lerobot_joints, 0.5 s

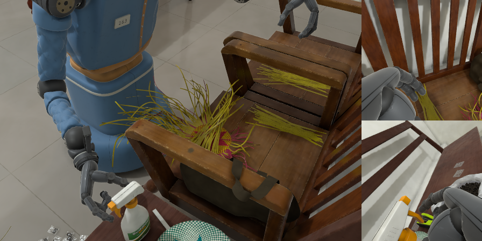R joints 10 12 24 108 8 -26 96, 615 -484 167, 93 26 -24, 24 -96 -13, 52, tips 17 0 123, 28 93 124, 6 44 75, -13 40 66. L joints 75 34 -16 94 61 -100 44, 691 251 355, -20 -52 -83, -96 -6 26, 60, tips 17 -9 124, 27 -85 125, 6 -85 125, -16 -85 121. Torso joints 62. Camera 991 -699 859, -45 55 -71, 78 63 0
{"right_j1.pos": 10.1, "right_j2.pos": 12.4, "right_j3.pos": 24.1, "right_j4.pos": 108.3, "right_j5.pos": 8.0, "right_j6.pos": -26.2, "right_j7.pos": 96.5, "right_grip.pos": 54, "right_thumb_x.pos": 16.9, "right_thumb_y.pos": -0.3, "right_thumb_z.pos": 123.5, "right_index_x.pos": 27.8, "right_index_y.pos": 92.5, "right_index_z.pos": 124.5, "right_middle_x.pos": 5.6, "right_middle_y.pos": 44.0, "right_middle_z.pos": 75.4, "right_ring_x.pos": -13.1, "right_ring_y.pos": 40.3, "right_ring_z.pos": 66.4, "left_j1.pos": 74.6, "left_j2.pos": 33.8, "left_j3.pos": -16.2, "left_j4.pos": 94.0, "left_j5.pos": 60.5, "left_j6.pos": -99.9, "left_j7.pos": 44.4, "left_grip.pos": 62, "left_thumb_x.pos": 16.9, "left_thumb_y.pos": -8.7, "left_thumb_z.pos": 123.6, "left_index_x.pos": 27.0, "left_index_y.pos": -85.0, "left_index_z.pos": 124.9, "left_middle_x.pos": 5.6, "left_middle_y.pos": -85.2, "left_middle_z.pos": 124.6, "left_ring_x.pos": -16.0, "left_ring_y.pos": -85.3, "left_ring_z.pos": 121.1, "t1.pos": 61.7}

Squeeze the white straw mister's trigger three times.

{"right_j1.pos": 14.0, "right_j2.pos": 11.3, "right_j3.pos": 22.8, "right_j4.pos": 104.8, "right_j5.pos": 6.2, "right_j6.pos": -25.8, "right_j7.pos": 95.5, "right_grip.pos": 55, "right_thumb_x.pos": 16.2, "right_thumb_y.pos": -0.6, "right_thumb_z.pos": 123.9, "right_index_x.pos": 27.6, "right_index_y.pos": 92.5, "right_index_z.pos": 124.5, "right_middle_x.pos": 5.6, "right_middle_y.pos": 43.5, "right_middle_z.pos": 75.2, "right_ring_x.pos": -13.0, "right_ring_y.pos": 40.4, "right_ring_z.pos": 66.3, "left_j1.pos": 74.6, "left_j2.pos": 33.9, "left_j3.pos": -16.2, "left_j4.pos": 94.0, "left_j5.pos": 60.5, "left_j6.pos": -100.0, "left_j7.pos": 44.4, "left_grip.pos": 62, "left_thumb_x.pos": 17.1, "left_thumb_y.pos": -8.8, "left_thumb_z.pos": 124.0, "left_index_x.pos": 27.0, "left_index_y.pos": -85.2, "left_index_z.pos": 124.9, "left_middle_x.pos": 5.6, "left_middle_y.pos": -85.1, "left_middle_z.pos": 124.7, "left_ring_x.pos": -16.3, "left_ring_y.pos": -85.6, "left_ring_z.pos": 121.1, "t1.pos": 61.7}
